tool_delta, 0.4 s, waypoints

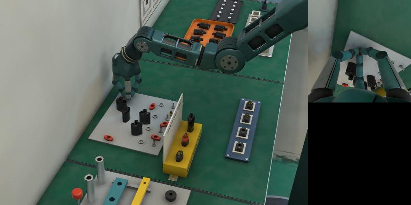R -92 953 1268, 0 100 0, 91 0 -41, 7, tips 0 -11 153, 10 6 152, -10 6 153. Base. Camera 979, 0 62 79, 100 0 0

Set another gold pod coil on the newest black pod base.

R505527475500500500493t500502499i497498498m504498498 B500500500
